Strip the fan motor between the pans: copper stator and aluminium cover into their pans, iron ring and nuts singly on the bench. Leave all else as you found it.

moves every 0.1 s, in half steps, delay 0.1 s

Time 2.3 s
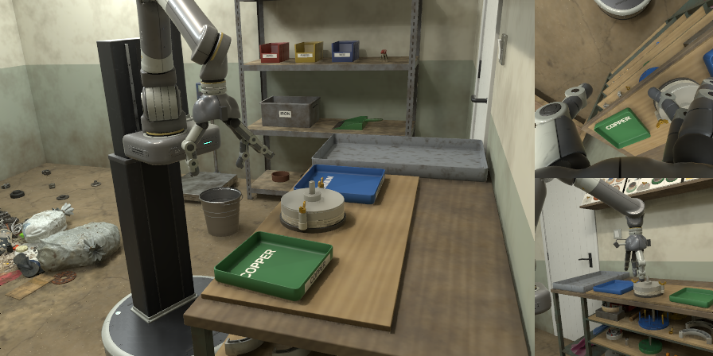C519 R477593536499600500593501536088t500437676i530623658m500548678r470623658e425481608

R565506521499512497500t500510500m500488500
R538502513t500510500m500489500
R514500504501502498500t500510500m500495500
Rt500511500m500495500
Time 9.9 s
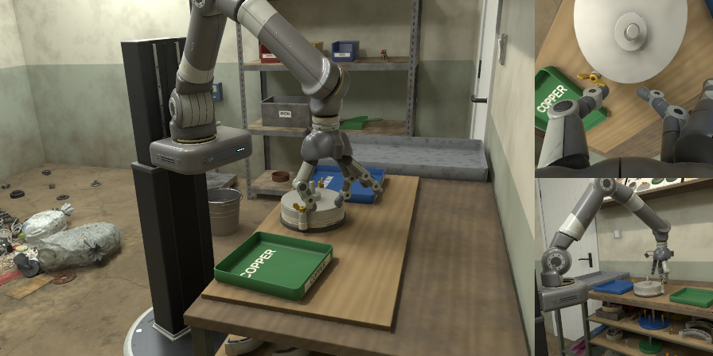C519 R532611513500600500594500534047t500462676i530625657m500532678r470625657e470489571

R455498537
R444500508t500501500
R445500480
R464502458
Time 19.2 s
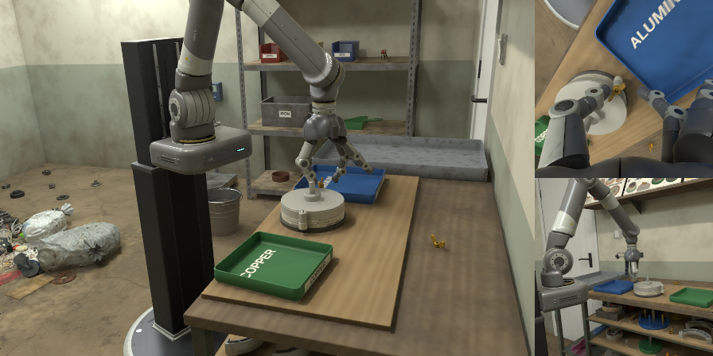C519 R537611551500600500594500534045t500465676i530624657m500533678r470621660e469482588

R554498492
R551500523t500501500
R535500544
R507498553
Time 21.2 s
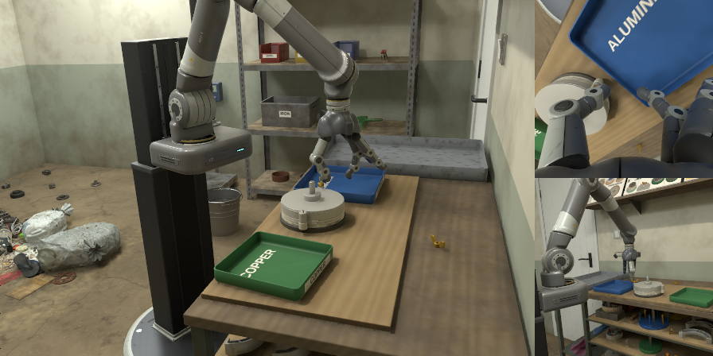C519 R541610561500600500594500534043t500467676i530624657m500533678r470621660e469481592

R455500464
R479500449t500498500
R506500443t500497500
R531500455
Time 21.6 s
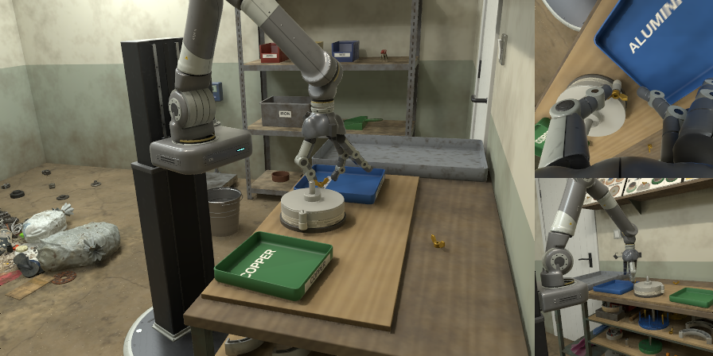C519 R536610553500600500594500534043t500467676i530624657m500533678r470621660e468481590

R551500475
R555500505t500499500
R548500530t500501500
R523500550
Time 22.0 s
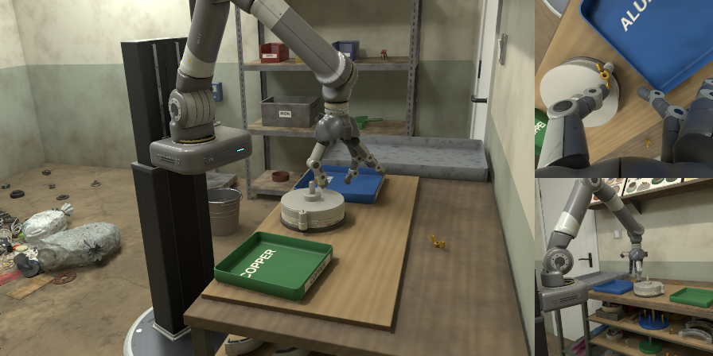C519 R546610550500600500594500534047t500462676i530624657m500533678r470621660e474484586

R498500558
R470498548t500503500
R449500530
R444500499
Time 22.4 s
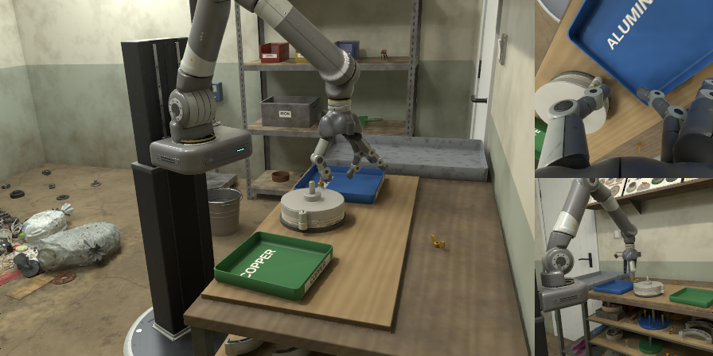C519 R544610561500600500594500534044t500466676i530624657m500533678r470621660e470481592

R451500473
R471500452
R495500443t500498501
R525500450t500497501
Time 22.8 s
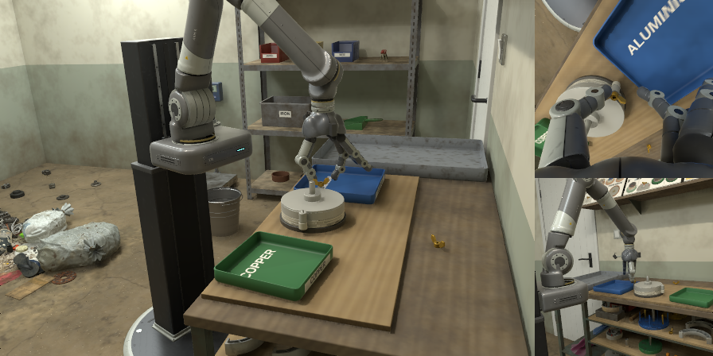C519 R535610554501600500594500534043t500467676i530624657m500533678r470621660e467481591

R548500467
R556500497
R551500523
R530500546
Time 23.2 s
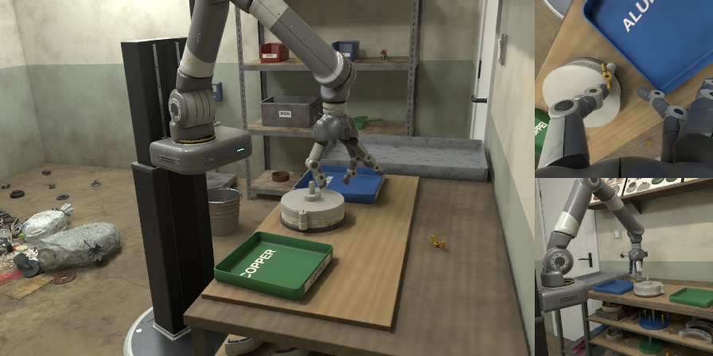C519 R545610550500600500594500534047t500463677i530624657m500533678r470621660e474484586

R508500556t500502499
R479498552
R457498538t500502499
R444500508
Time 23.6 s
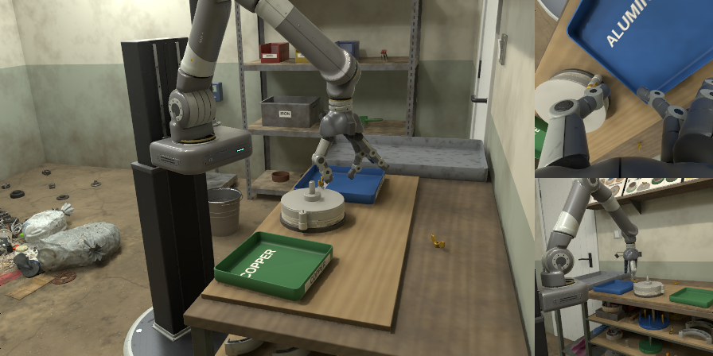C519 R545610560500600500594500534044t500465676i530624657m500533678r470621660e470481592

R445502480
R464502458
R487500446
R517500448t500498500
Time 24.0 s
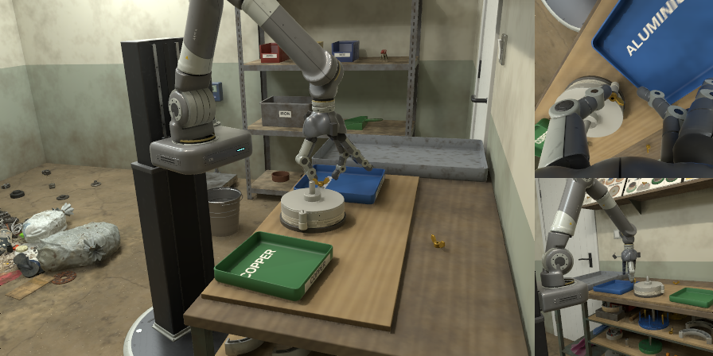C519 R535610555501600500594500534043t500467675i530624657m500533678r470621660e467480591

R533500462t500503501m500496500r500504496
R506500481501500494500t500499500m500488500
R469500497504500486500m500488500
R465496500t500504499m500496499r500504497
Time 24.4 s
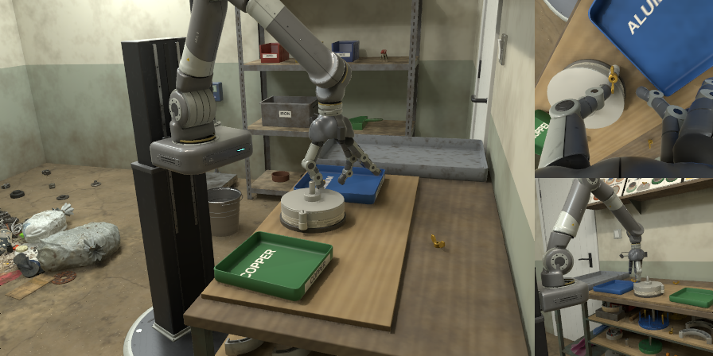C519 R538610548503600501594497534037t500466676i530624657m500527678r470620661e466481589

Rt500516497i500497502m500485494r500501499
R504502500500500500500t500507500i500500499m500497500r500504496
Rt500504500i500501499m500499500
Rt500509497i500498502m500485495r500498501
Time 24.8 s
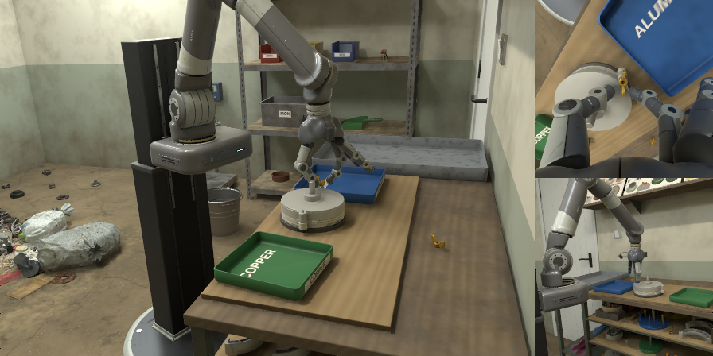C519 R535610548506600502594493534019t500475675i530622659m500517676r470623659e465480589

Rt500499501i500501499m500502501r500501499
Rt500502501m500500502
Rt500500502m500503504r500503498
Rt500502501m500499502
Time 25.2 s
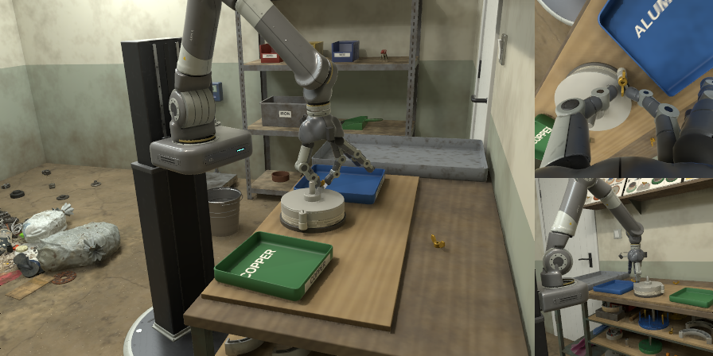C519 R535610548506600502594493534017t500476675i530623658m500516677r470624658e465480589

Rt500504501m500496501
Rt500504500i500501500m500495500
Rt500505500m500494500
Rt500505500m500494500
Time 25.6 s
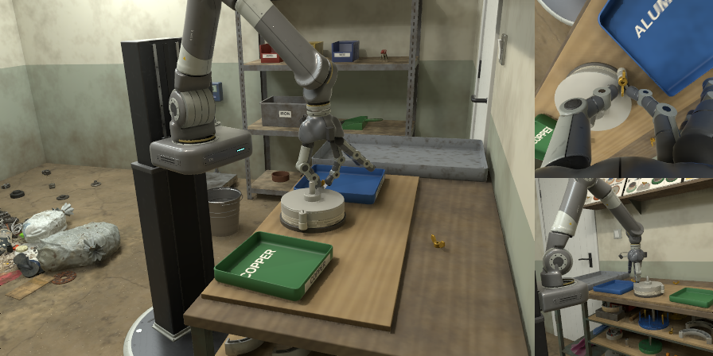C519 R535610548506600502594493534009t500480676i530625656m500512678r470625657e465480589

Rt500505500
Rt500505500
Rt500504498m500492496
Rt500515493i500496503m500474486r500496503
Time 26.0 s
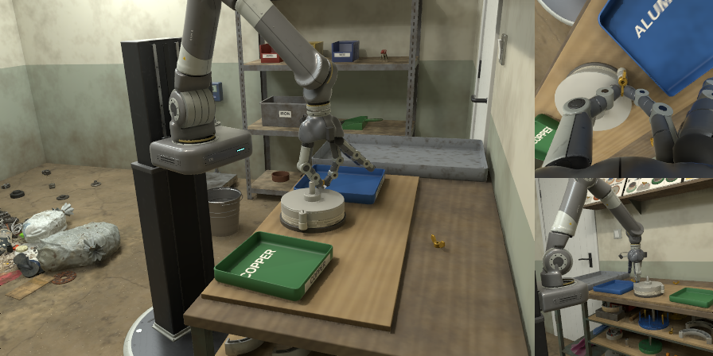C519 R535610548506600502594493534001t500484676i530625657m500509679r470625657e465480589

Rt500525487i500493506m500460474r500493506
Rt500528485i500493506m500457470r500492507
Rt500528485i500492506r500492506
R498498499i500492506r500492506
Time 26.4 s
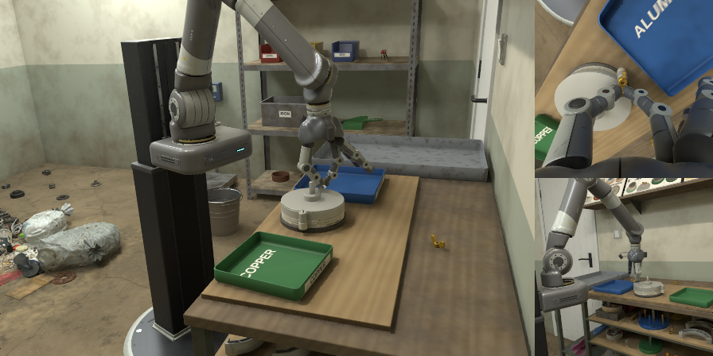C519 R535610548506600502594493534000t500486675i530619662m500506677r470618662e465480589

R498494499i500492506r500492506
R499488502i500492505r500492505
R500488500i500492505r500492505
R500492500i500492505r500495503
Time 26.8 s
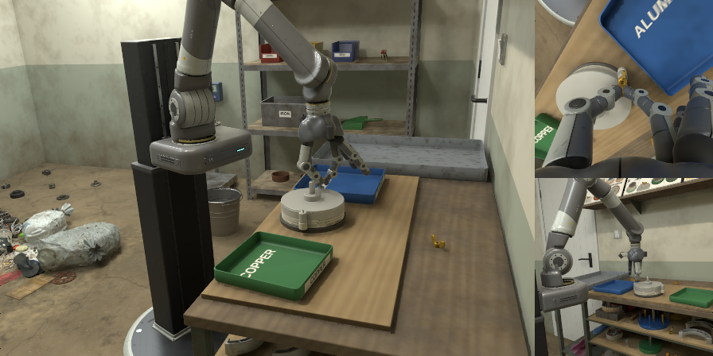C519 R534608548507600502594493534000t500486675i530609669m500506677r470608670e464480590

R500496500i500492505r500494503
hold
hold
Ri500499500r500495502
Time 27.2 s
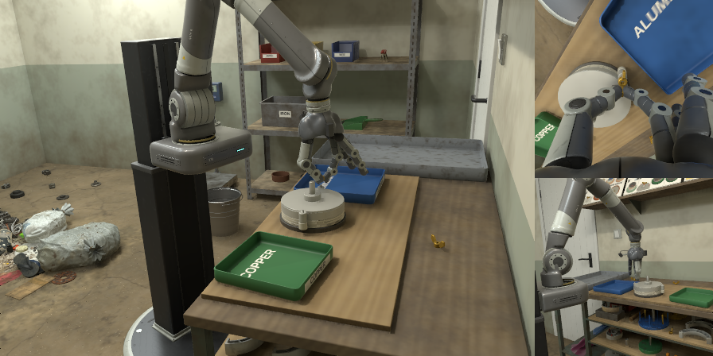C519 R534608548506600502594493534000t500486675i530600674m500506677r470601673e464480591

R508496501
R524486504r500495502
R548486511i500498501r500496502
R577498515
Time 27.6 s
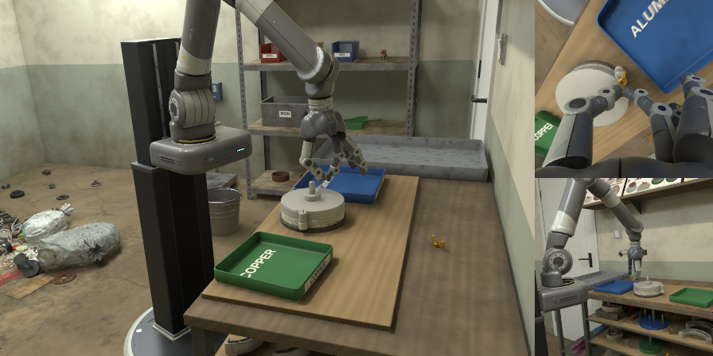C519 R538606549506600502594493534000t500486675i530599674m500506677r470597675e466480590

R595508519i500496501
R600510521
R600508521501500498500
R599510518
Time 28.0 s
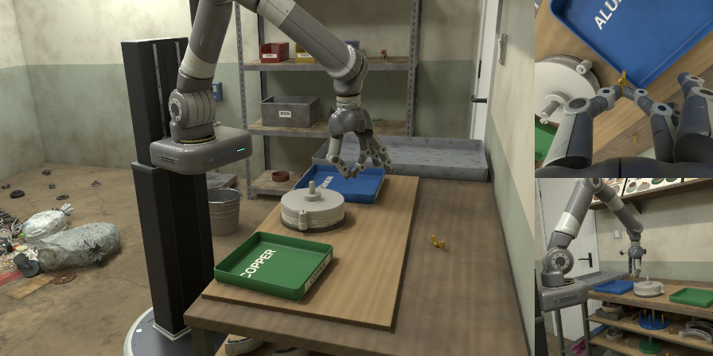C519 R559607553506600502594494534000t500486675i530595676m500506677r470594677e480487584

R599510518
R598510520
R598510520
R599510518
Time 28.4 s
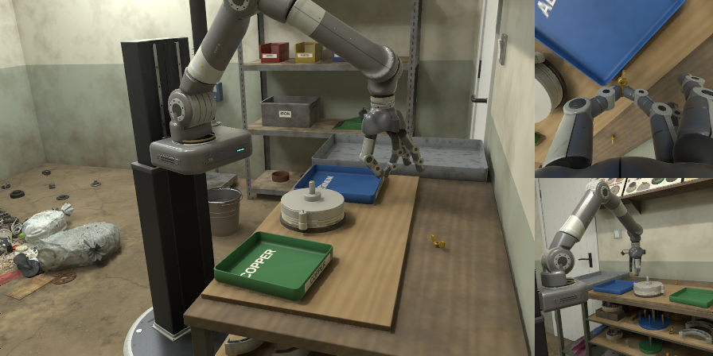C519 R582609558506600503594494534000t500486675i530595676m500506677r470594677e495498582

R599510518
R600510521
R596518521
R585536516
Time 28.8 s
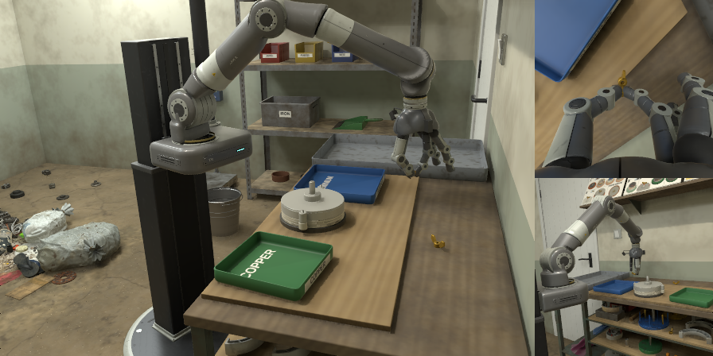C519 R607613563506600503594494533000t500486675i530595675m500506677r470594677e511513583

R561554510
R529562504
R506556501
R498538499
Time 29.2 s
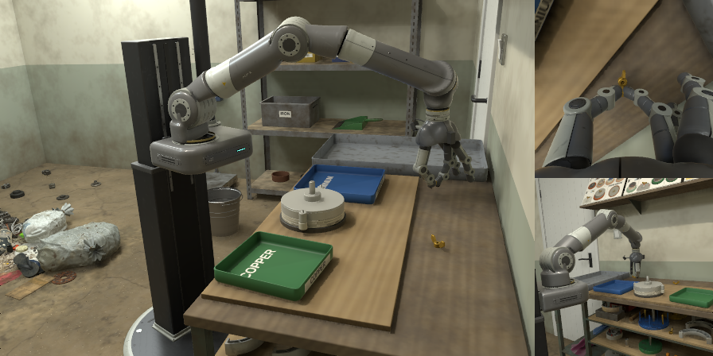C519 R615624565506600503594494534000t500486675i530595675m500506677r470594677e520524583

R498520499
hold
hold
hold
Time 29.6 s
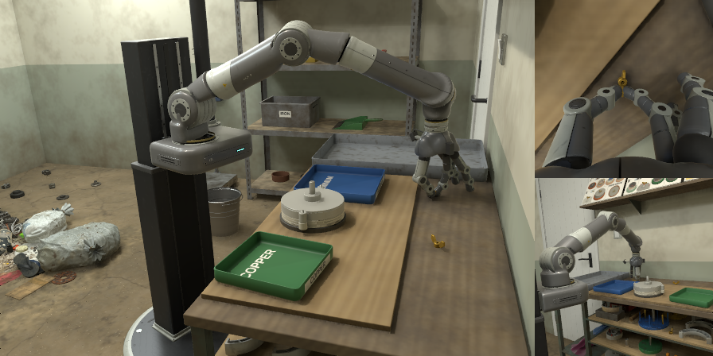C519 R615628565507600502594493534000t500486675i530595675m500506677r470594677e520525582

hold
Rt500516493m500474486
Rt500501499m500497499
Rt500499500m500501500
Rt500497500m500502500
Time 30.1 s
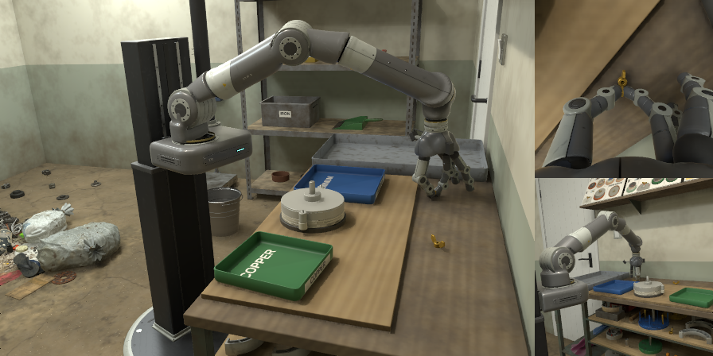C519 R615628565507600502594493534000t500484675i530595675m500508678r470594677e519525582

Rt500497499m500503499
Rt500494500i500507497m500508499r500507497
Rt500494500i500518490m500509499r500517491
Rt500496501i500520489m500507501r500519489
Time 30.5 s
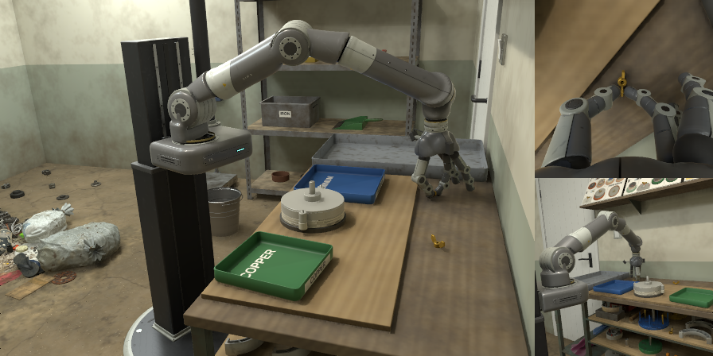C519 R615628565507600502594493534011t500480675i530602673m500514677r470601674e519525582

R500488500t500493501i500519487m500509501r500516490
R500462500t500486501i500513490m500515501r500514490
R500432500t500480500i500509493m500521500r500511491
R500410500t500485500r500508493
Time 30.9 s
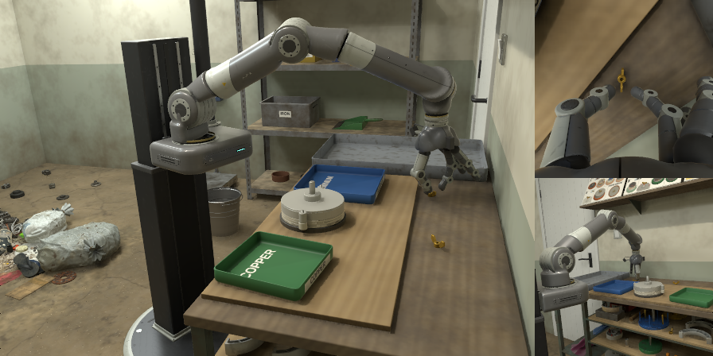C519 R615620565507600502594493534037t500468676i530622659m500529678r470621661e518521583

R489406495i500503498m500510500
R465412486r500503497
R438432476m500501500
R417458469499500502500
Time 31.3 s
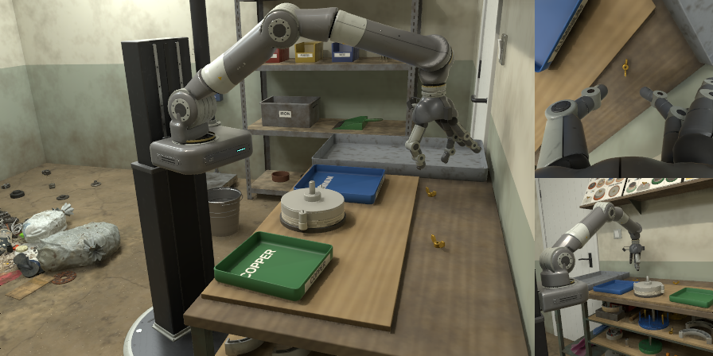C519 R607601562507600502594492534055t500459676i530624658m500538678r470619662e509509584

R406480466500500504500r500503497
R402492464500500504500r500503497
R401498462r500503497
R401500462r500507494
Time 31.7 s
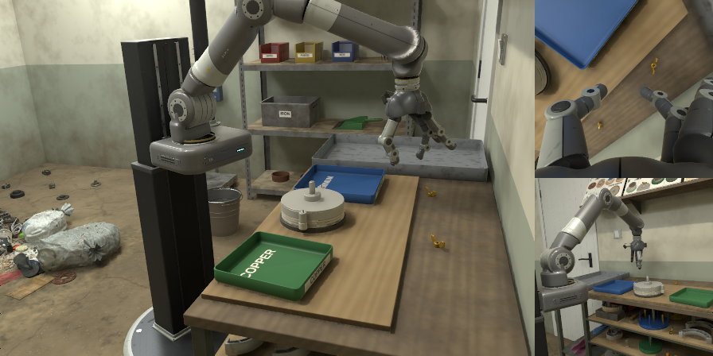C519 R586598554506600502594494534056t500459676i530624658m500538678r470617663e493496583

R400500464500500504500
R400500464
R403500463
R403500463500500504500
